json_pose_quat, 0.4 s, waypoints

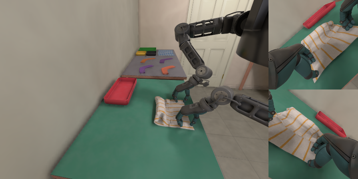R 351 -15 19, 0 0 -100, 100 -1 0, 32, tips 15 23 125, 21 71 126, 4 70 126, -12 71 122. L 348 191 20, 0 0 -100, -98 18 0, 32, tips 15 -24 124, 21 -70 125, 4 -71 125, -13 -71 122. Camera 508 703 487, 18 -86 -48, -98 -19 -4
{"right": {"position": [0.351, -0.015, 0.019], "rotation": [0.001, -0.712, -0.702, 0.000], "gripper": 0.032, "thumb": [0.015, 0.023, 0.125], "index": [0.021, 0.071, 0.126], "middle": [0.004, 0.070, 0.126], "ring": [-0.012, 0.071, 0.122]}, "left": {"position": [0.348, 0.191, 0.020], "rotation": [0.001, 0.641, -0.767, -0.001], "gripper": 0.032, "thumb": [0.015, -0.024, 0.124], "index": [0.021, -0.070, 0.125], "middle": [0.004, -0.071, 0.125], "ring": [-0.013, -0.071, 0.122]}}

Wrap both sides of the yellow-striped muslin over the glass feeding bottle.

{"right": {"position": [0.351, -0.015, 0.007]}, "left": {"position": [0.347, 0.191, 0.007], "thumb": [0.015, -0.023, 0.124]}}
